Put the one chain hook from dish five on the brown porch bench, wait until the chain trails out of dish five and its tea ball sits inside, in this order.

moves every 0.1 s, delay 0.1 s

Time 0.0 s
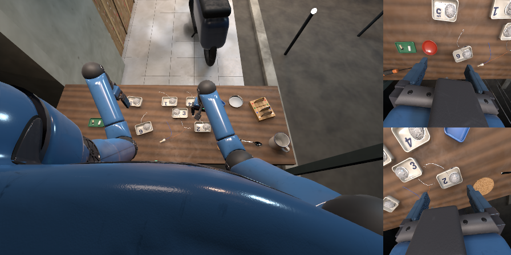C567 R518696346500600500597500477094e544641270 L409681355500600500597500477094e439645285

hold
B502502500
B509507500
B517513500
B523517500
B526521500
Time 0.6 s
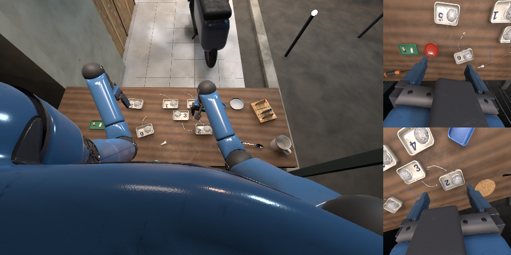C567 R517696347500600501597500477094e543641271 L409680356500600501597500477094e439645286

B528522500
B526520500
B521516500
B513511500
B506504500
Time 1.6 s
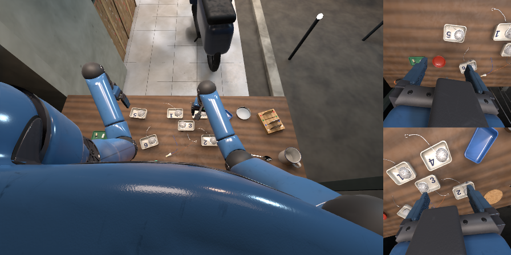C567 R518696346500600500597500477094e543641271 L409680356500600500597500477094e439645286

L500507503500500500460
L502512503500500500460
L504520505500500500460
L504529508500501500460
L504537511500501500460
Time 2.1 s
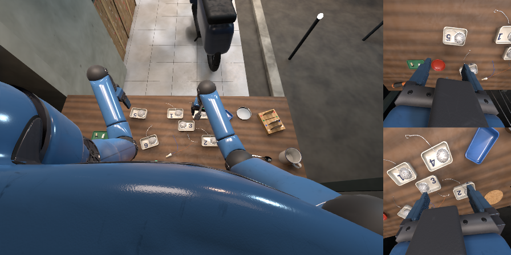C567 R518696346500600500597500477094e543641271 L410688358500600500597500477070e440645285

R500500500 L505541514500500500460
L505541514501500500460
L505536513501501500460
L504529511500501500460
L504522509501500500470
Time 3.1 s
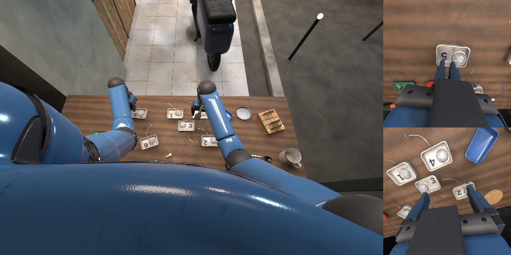C567 R518696346500600500597500477094e544641270 L414716368500600500597500476013e439642293

hold
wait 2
L499507500
L498514501
L498521502
L499525502
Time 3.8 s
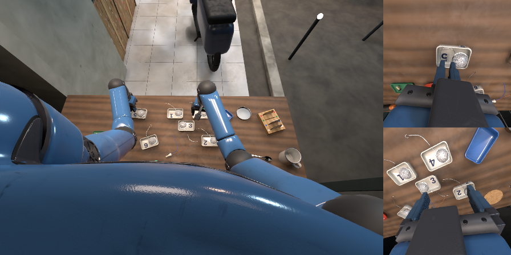C567 R518696346500600500597500477094e543641270 L413719368500600500597500476013e438641294

L500523501
L500518500
L500513500
L500510499
L500507500
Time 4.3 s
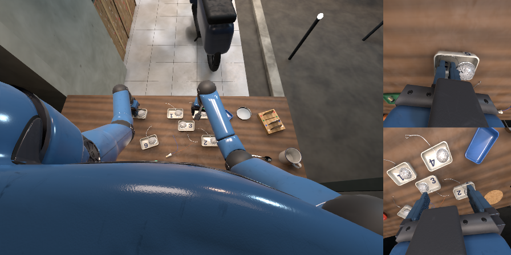C567 R518696346500600500597500477094e544641270 L413731368501600500597499476013e437638299

L500505500
L500503500
hold
hold
hold
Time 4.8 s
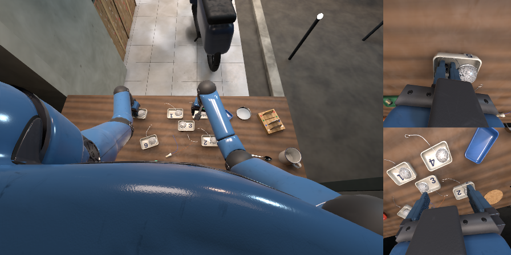C567 R518696346500600500597500477094e543641271 L413733368500600500597500476013e436637301

L500502499500500500496
hold
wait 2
L501502499499500500497
hold
hold
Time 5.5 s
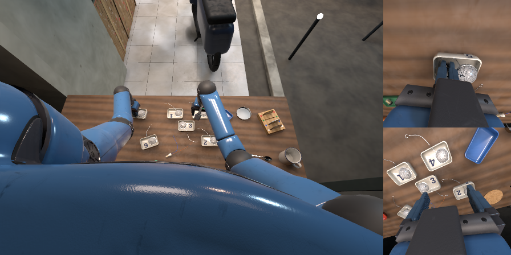C567 R518696346500600500597500477094e543641271 L413733368500600500597500476008e436637302

hold
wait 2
L500496499
L500490499
L499483501500499500500
L498481499500496500500
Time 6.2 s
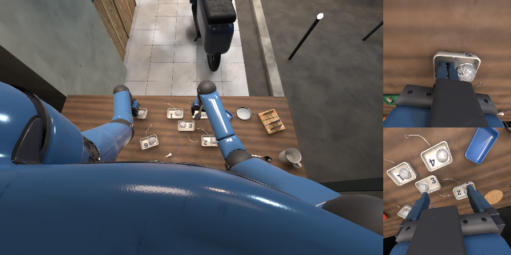C567 R518696346500600500597500477094e544641270 L413731368500600500597500476008e437638299

L496482498500490500500
L493486496500485500500
L489491496500483500500
L487496494500483500500
L485498493500483500500
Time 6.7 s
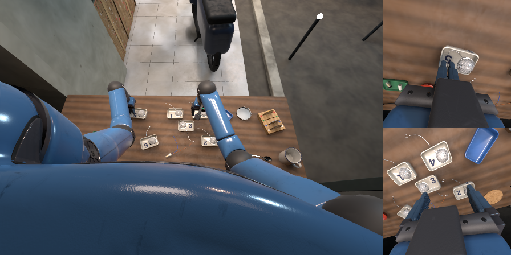C567 R518696346500600500597500477094e543641270 L410722367500600500600500497008e437640295

L485499492500482500500
L485500492500482500500
L486500493500483500500
L485500493500483500500
L485500493500482500500
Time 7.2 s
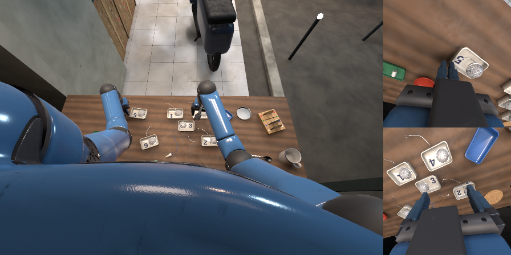C567 R518696346500600500597500477094e544641270 L402722363500600500595500531008e434641293

L485501493500482500500
L486503493500483500500
L488506493500483501500
L489509495500483501500
L492512496500483500500
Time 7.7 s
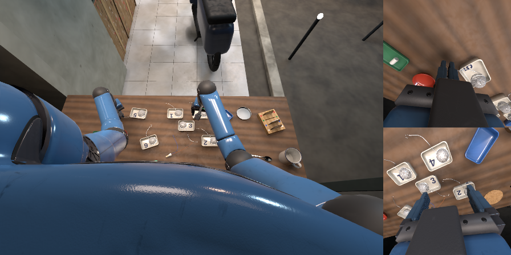C567 R518696346500600500597500477094e544641270 L394724359500600500579500561008e431640293

L496514498500483500500
L499516499500484500500
L500515500500486500500
L501511500500492500500
L501507500
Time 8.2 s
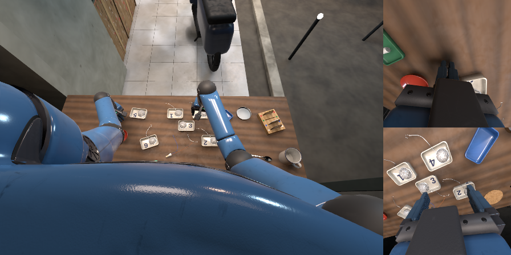C567 R518696346500600500597500477094e544641270 L391732358500600500556500583008e428638296

hold
hold
hold
L500501500500500500522
hold
hold
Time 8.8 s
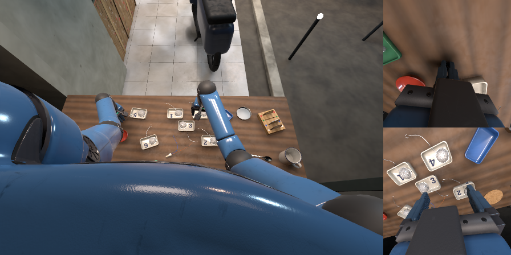C567 R518696346500600500597500477094e543641270 L391734358500600500555500584008e427637298

hold
L500501500
hold
L500500500
L500495500
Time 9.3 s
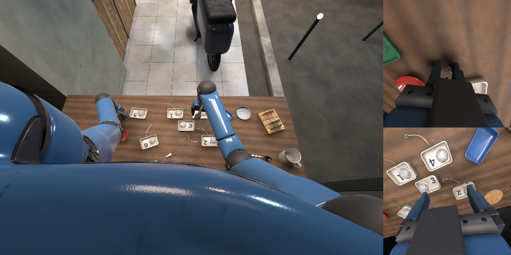C567 R518696346500600500597500477094e543641271 L392734358500600500555500584030e427637298

L500488501
L500478500
L501470499
L502462498
L503458498
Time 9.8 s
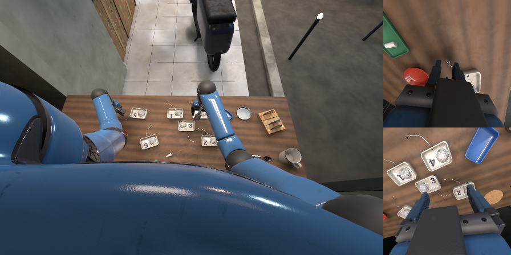C567 R518696346500600500597500477094e544641270 L392722358500600500555500584030e430640293

L504460497
L505464497
L505470497
L504477497
L502484498
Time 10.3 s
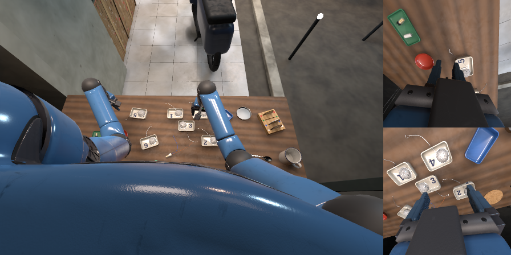C567 R518696346500600500597500477094e544641270 L394703356500600500555500584030e434643287

L501490499
L501495500
L500498500
hold
hold
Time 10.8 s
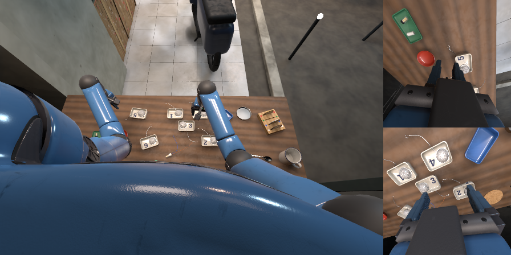C567 R518696346500600500597500477094e544641270 L395699356500600500555500584030e434643287

hold
hold
hold
L500500500
hold
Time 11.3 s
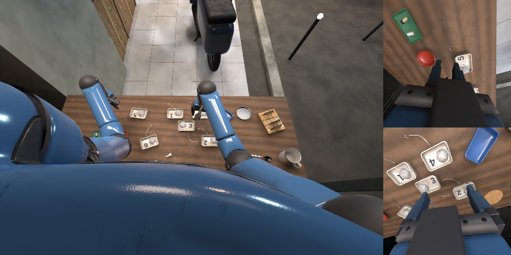C567 R518696346500600500597500477094e544641270 L395699356500600500555500584030e434643287

hold
hold
hold
hold
hold
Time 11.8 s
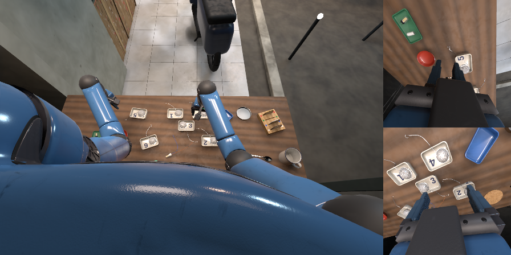C567 R518696346500600500597500477094e544641270 L395699356500600500555500584030e434643287

hold
hold
hold
hold
hold
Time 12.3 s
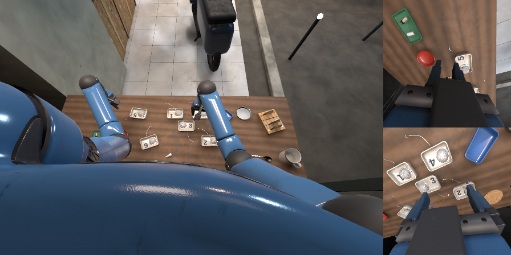C567 R518696346500600500597500477094e544641270 L395699356500600500555500584030e434643287

hold
hold
hold
hold
hold
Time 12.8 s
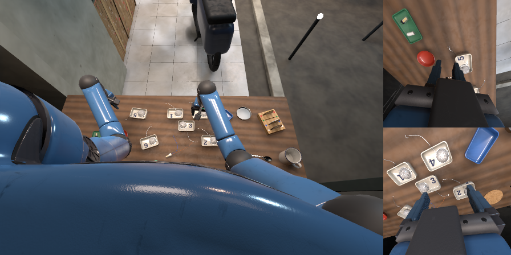C567 R518696346500600500597500477094e544641270 L395699356500600500555500584030e434643287

hold
hold
hold
hold
hold
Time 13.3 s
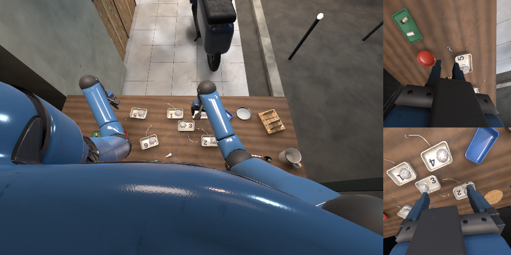C567 R518696346500600500597500477094e544641270 L395699356500600500555500584030e434643287

done
